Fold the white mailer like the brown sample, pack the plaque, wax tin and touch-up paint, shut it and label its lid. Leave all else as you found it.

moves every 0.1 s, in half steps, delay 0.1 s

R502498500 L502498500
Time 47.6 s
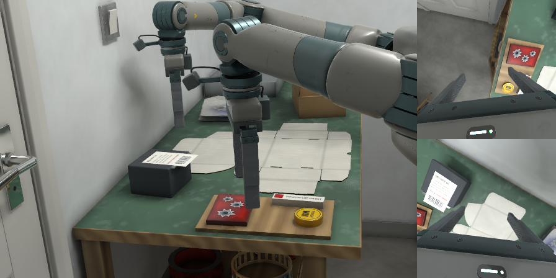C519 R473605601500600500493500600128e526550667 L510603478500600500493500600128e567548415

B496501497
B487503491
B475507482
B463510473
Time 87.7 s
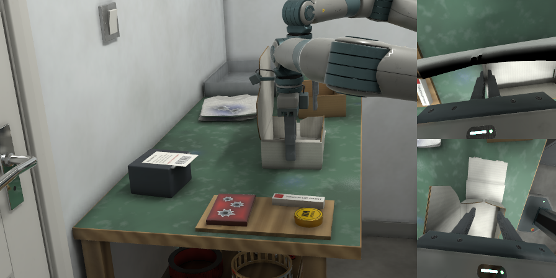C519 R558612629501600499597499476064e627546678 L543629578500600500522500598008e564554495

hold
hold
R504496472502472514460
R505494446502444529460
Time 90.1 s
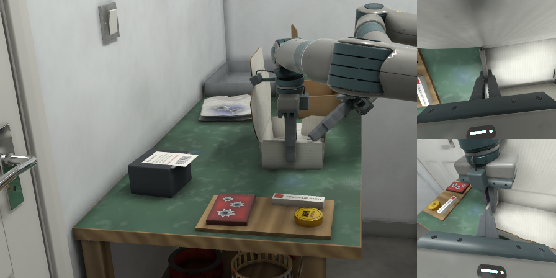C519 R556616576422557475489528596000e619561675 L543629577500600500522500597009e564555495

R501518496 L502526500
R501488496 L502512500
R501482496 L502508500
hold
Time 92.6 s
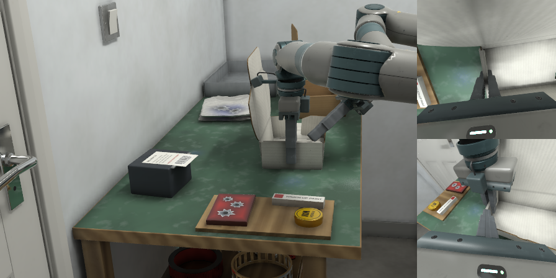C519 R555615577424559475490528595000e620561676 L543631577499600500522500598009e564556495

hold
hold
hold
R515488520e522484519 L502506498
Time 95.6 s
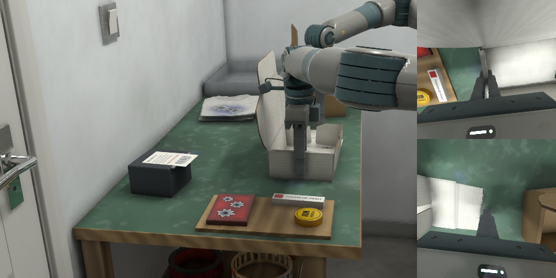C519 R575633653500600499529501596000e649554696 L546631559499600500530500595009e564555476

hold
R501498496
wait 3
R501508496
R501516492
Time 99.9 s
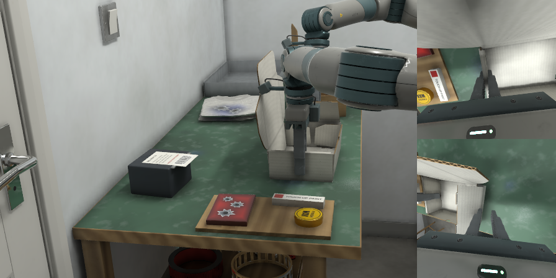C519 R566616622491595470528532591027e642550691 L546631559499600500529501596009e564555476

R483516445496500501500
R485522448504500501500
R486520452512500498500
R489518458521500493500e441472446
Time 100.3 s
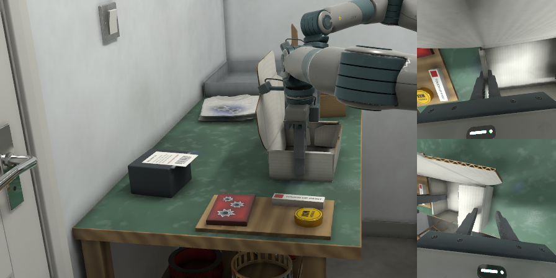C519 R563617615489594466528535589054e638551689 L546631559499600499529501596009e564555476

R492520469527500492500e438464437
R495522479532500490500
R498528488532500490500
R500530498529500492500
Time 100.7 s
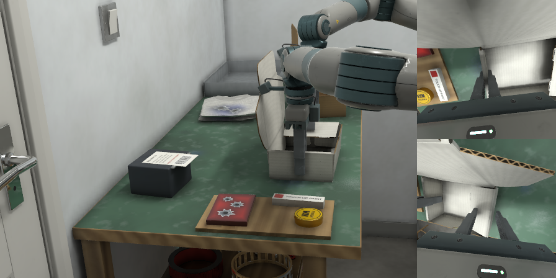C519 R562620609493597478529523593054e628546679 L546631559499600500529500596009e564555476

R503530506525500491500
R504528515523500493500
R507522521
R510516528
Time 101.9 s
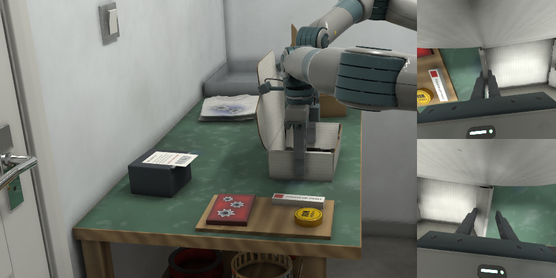C519 R563628613500600500530500595054e622544672 L546631559499600500529500596009e564555476

R502500502500500498460
R500502502500500500466
hold
hold
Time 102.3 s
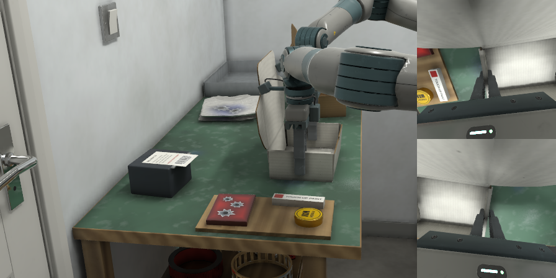C519 R563629613500600500530500595013e622544672 L546631559500600500529500596009e564555476

hold
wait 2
L502506498500500500521
L502492498
L500452500e505472505
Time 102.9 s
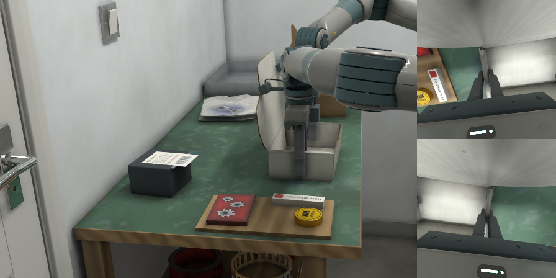C519 R563629613500600500530500596008e621544672 L546632559500600500529500596030e564555476

L500404502e511448506
L506386503501502506500e516436500
L517396508506502515500e517442490
L541432544522504531500e517454482
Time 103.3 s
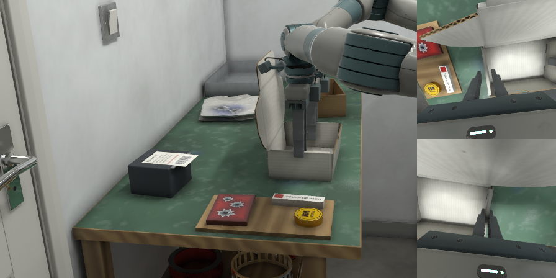C519 R563629613500600500530500595008e622544672 L546619559499600501530500595030e566548476

L567462586539506544500
L585480616550510551500
L594484628554512552500
L591488635552516549500
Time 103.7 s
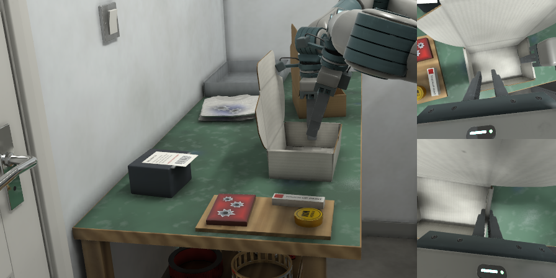C519 R563629613500600500530500595008e622544672 L558609574472593524535487593030e568540473

L584492640546518547500
L578496642543518544500
L572500637539518542500
L550512610526512530500
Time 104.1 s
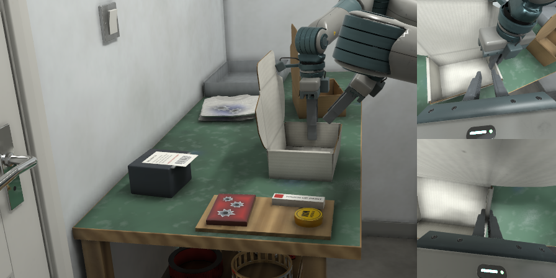C519 R563629613500600500530500595008e622544672 L572608599451571551550475583030e567542488

R502502498 L524528576
R503510496 L505542539505502505500
R501520494 L500552514
R501532494e490516497 L500552500
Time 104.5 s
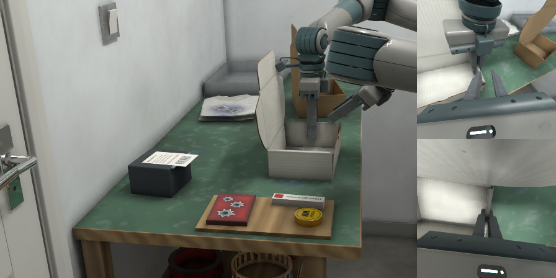C519 R563629613500600500530500595008e621544672 L577613612447561559556473579030e566551505

R501542494e489518494 L500556500
R501542494 L502556502
R501536494 L497526508
R503522496 L501486504e501480490
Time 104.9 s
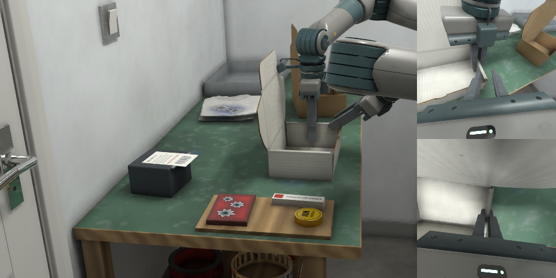C519 R563629613499600500530500596009e621544672 L577618611445560559556474579030e565556506

R503508496 L501456504
R503506496 L501448504
R503504494
hold
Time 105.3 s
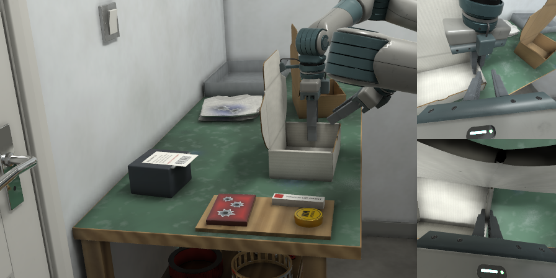C519 R563629613499600500529500596009e622544672 L577613612447561559556473579030e566551505

hold
hold
hold
hold
L500496498
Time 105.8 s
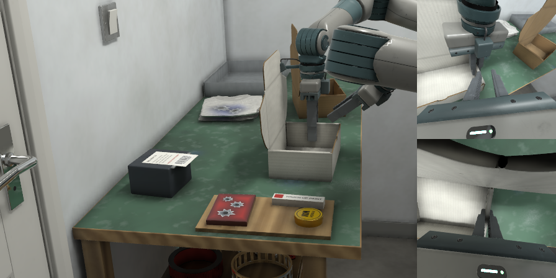C519 R563629613499600500530500595009e621544672 L577612612447561559556473578030e566550505

hold
R500504498
hold
hold
R502500498500500498521 L502488472500500500540
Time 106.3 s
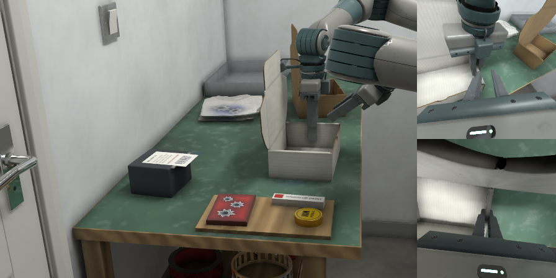C519 R563629613499600500530500595009e621544672 L577612612447561559556473578030e566550505

R502498498 L498478443496500497540
L473476403484492482540
R501488496 L448480378471486464537
R500456498 L434482362464482455500
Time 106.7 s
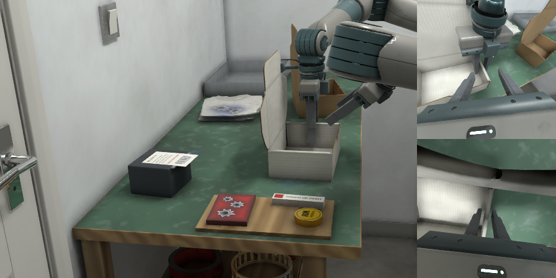C519 R563630613500600500530500595030e621544672 L576610606448563558556474579070e566547496

R502420498 L432484358466482455500
R504400499e517452494 L436490358475476464500e519478386
R510402501500504500500 L440494359485468476500e520490396
R516424514498520500500 L446500364488452482500e517494416
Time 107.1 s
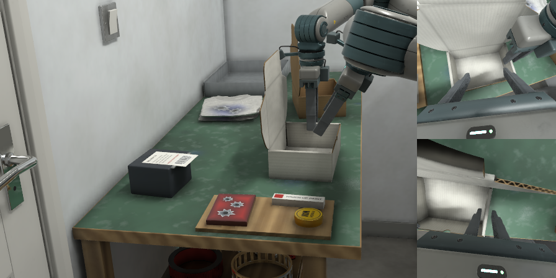C519 R563618613500600500530500595030e623539671 L563607579463586536538479590099e569539473

R520446529496538499500 L449502366488438484500e517492436
R523462539492550499500 L451504370489430480500e517492448
R524466544492554499500 L453502373491426481500
R525468542492556497500 L453502373493426479500
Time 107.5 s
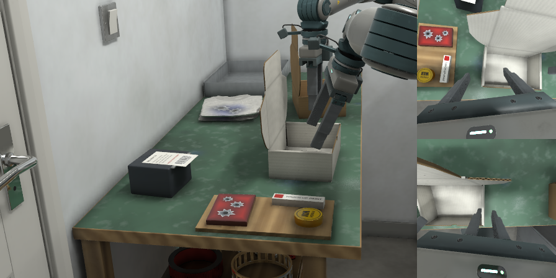C519 R565608616500600498543502590030e630533674 L554607558464591520509482598099e572537459

R525466540492556497500 L455502373495426479500
R525466540492556497500 L450502378497426477500
R523466541494554499500e545488528 L444502392501426478500e511512463
R523466541494554497500e545486524 L426502419503426478500
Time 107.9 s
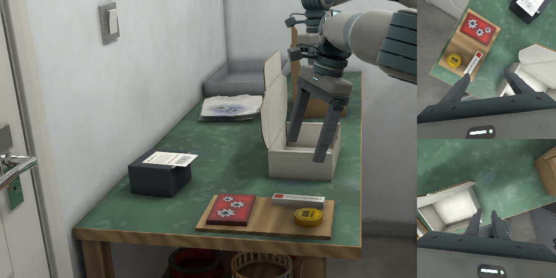C519 R570601624499600492575506566030e638531681 L544608532474596500457488589099e575539449

R523466541492554497500e545488524 L408502445505426480500
R525468542492556497500 L393504468509426481500
R523470541492552499500 L384504478510428483500
R517478526496536499500 L381504484512428485500
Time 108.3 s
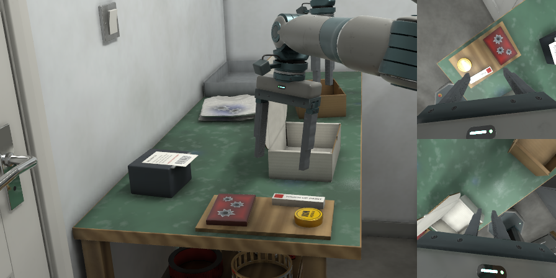C519 R574595632497599488593507537030e647529686 L528609521490599494420495560099e574541449

L383512486512434487500
L403550489509454493500
L428586492
R502498498500500500500 L460578497
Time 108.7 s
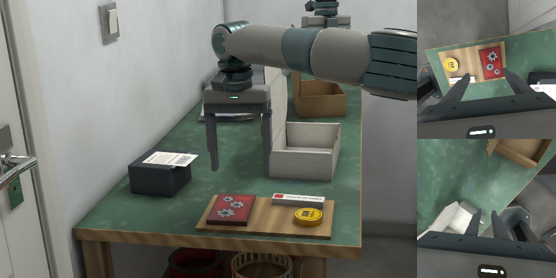C519 R576593635496599487597507521030e652529688 L507612518501600500403501523099e569547459

L484542500
hold
hold
hold
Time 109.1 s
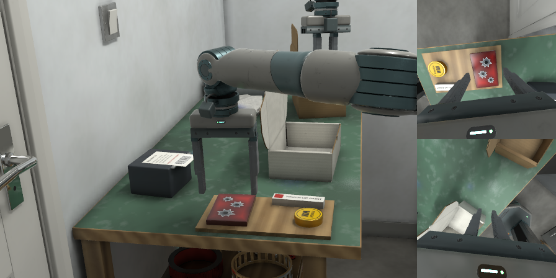C519 R575593635496599487597507521030e652529688 L502622517501600500402501521099e567553461

hold
hold
hold
L504498503
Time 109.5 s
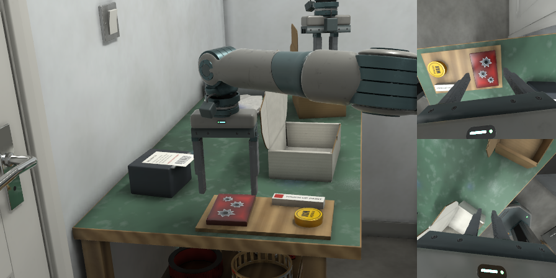C519 R576593635496599487597507521030e652529688 L502622518500600500402500521099e567553461

hold
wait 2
L502498498
hold
L504510497
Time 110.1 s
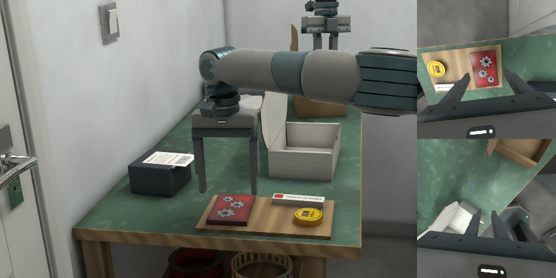C519 R576593635496599487597507521030e652529688 L502622518500600500402500521099e567553462

L506532497500502500500
L509550495e496522497
L506554497
L504540497
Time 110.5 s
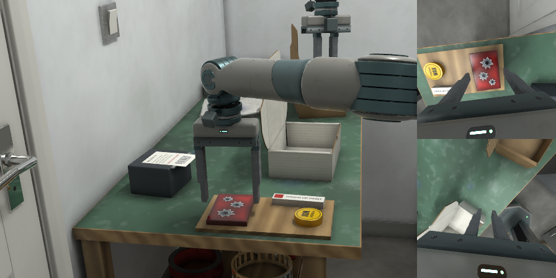C519 R576593635496599487597507521030e652529688 L503628518500600500402500522099e566555461

L502522498
hold
hold
hold
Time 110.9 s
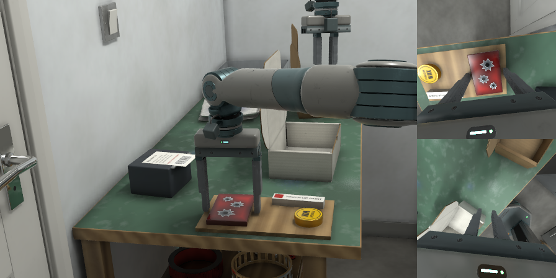C519 R576593635496599487597507521030e652529688 L503632517500600500402500522099e566557460

L502498500500500500495
hold
L502498500500500500495
hold
L502498498500500500495
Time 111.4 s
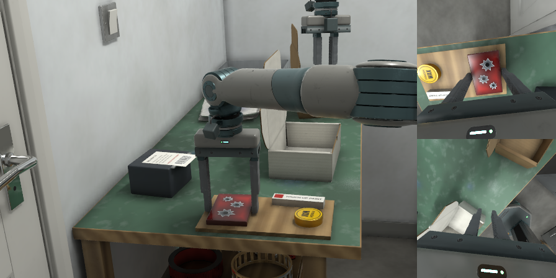C519 R576593635496599487597507521030e652529688 L503633518500600500402500522090e566557460

hold
L502498498500500500495
hold
L502498498500500500495
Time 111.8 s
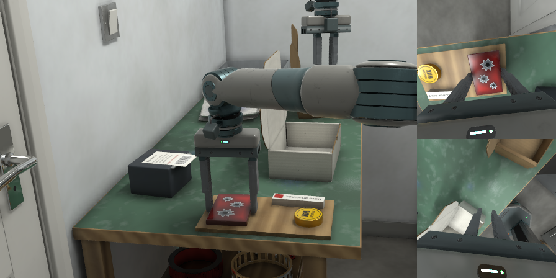C519 R576593635496599487597507521030e652529688 L503633518500600500402500522085e566557460

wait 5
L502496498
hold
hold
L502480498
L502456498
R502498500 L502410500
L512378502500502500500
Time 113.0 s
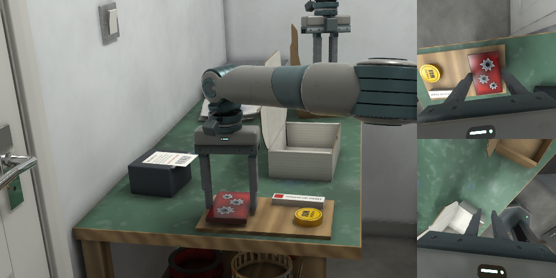C519 R575593635496599487597507521030e652529688 L503630517500600500402500522084e567556460

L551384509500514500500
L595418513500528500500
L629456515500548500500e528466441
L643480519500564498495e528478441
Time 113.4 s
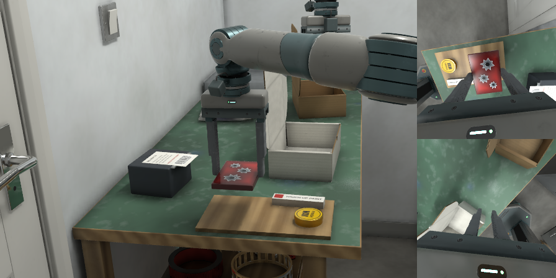C519 R576593636496599487597507521030e652529688 L511611519500600500404500529079e570547457

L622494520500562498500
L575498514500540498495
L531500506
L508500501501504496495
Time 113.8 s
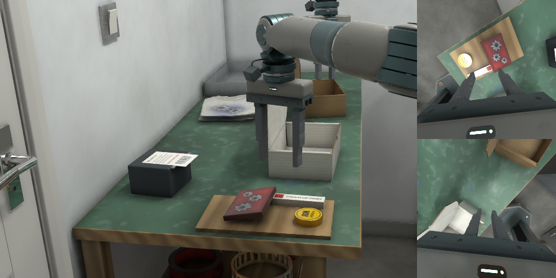C519 R576593635496599487597507521030e652529688 L531608522499600500420499559069e574543448

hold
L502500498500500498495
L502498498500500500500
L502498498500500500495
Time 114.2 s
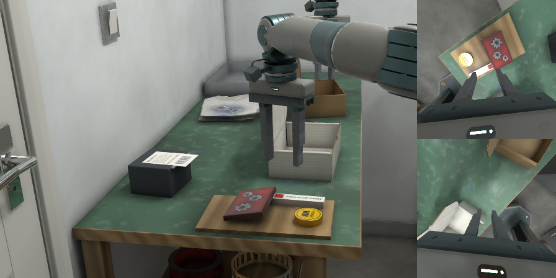C519 R575593635496599487597507521030e652529688 L532608522500600500421500561059e574543448

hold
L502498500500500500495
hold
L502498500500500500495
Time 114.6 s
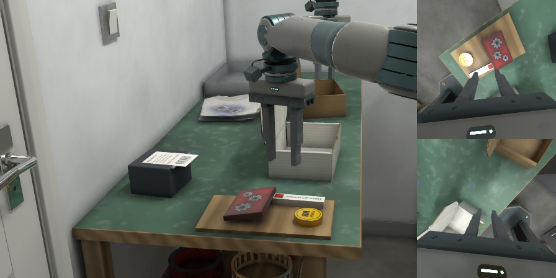C519 R576593635496599487597507521030e652529688 L532608522500600500421500561049e574543448

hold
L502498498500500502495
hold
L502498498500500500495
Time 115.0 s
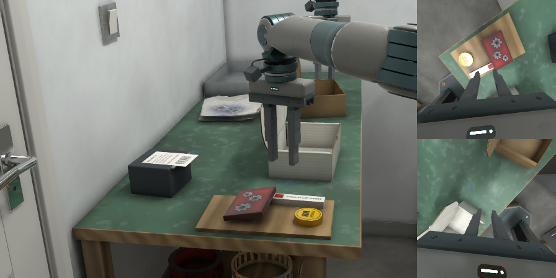C519 R576593635496599487597507521030e652529688 L532608522500600500421500561039e574543448

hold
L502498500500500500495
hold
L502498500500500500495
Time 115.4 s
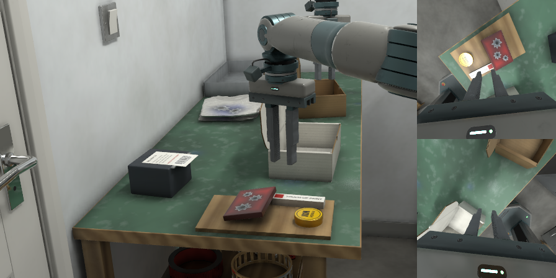C519 R576593635496599487597507521030e652529688 L532608522500600500421500561029e574543448

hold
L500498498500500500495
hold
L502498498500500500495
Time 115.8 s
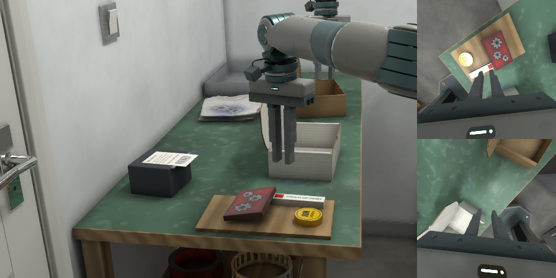C519 R576593635496599487597507521030e652529688 L532608522500600500421500561019e574543448

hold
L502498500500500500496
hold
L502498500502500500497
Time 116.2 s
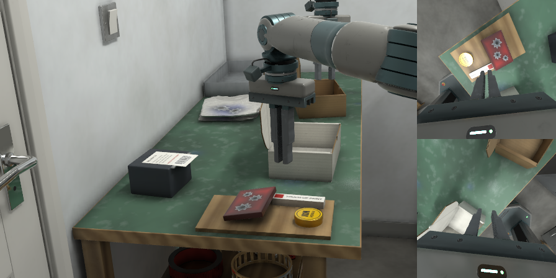C519 R576593635496599487597507521030e652529688 L532608522500600499421501561009e574543448

hold
L502500498500500500540
L482506496497492496540
L452514494493478489540
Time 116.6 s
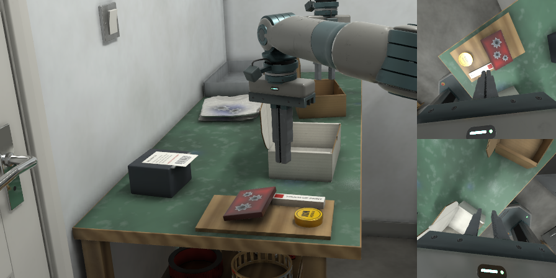C519 R576593635496599487597507521030e652529688 L532608522500600500421500561014e574543448

L426522492490466483540
L416526491489462480540
L423536490489464480515
L437550489490468485500
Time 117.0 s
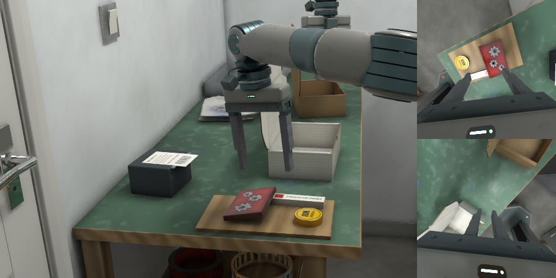C519 R575593636496599487597507521030e652529688 L521612521510599496412511546094e569547458

L457548490493478489500
L479530493497488496500
hold
hold
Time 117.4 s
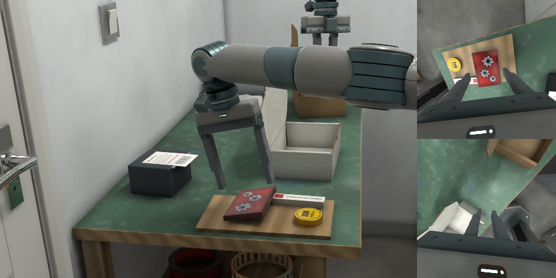C519 R575593636496599487597507521030e652529688 L512619520520598494408521532097e565553470

hold
L502502498
L504522499
L508542497
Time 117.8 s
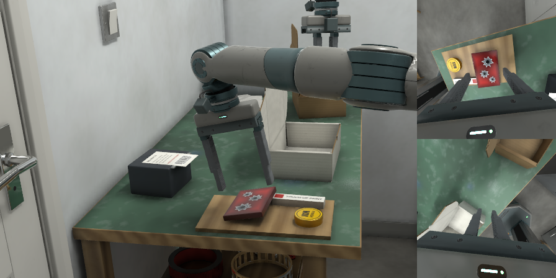C519 R576593636496599487597507521030e652529688 L512620519519598494407521531097e565553470

L511552495
L511548495
L508532497
hold
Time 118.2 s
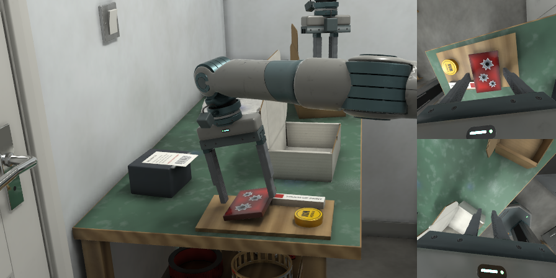C519 R576593636496599487597507521030e652529688 L513627519519598493407520531097e565557468

hold
hold
L502498498500500500493
hold
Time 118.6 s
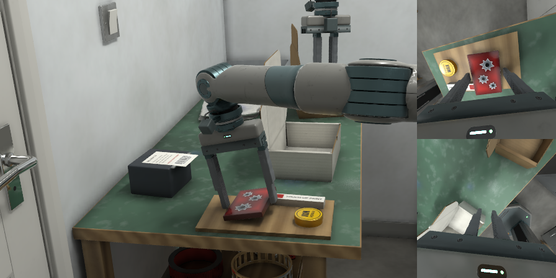C519 R576593636496599487597507521030e652529688 L513630519519598493407520531097e565558467

L502498498500500500493
hold
L502498498500500500493
hold
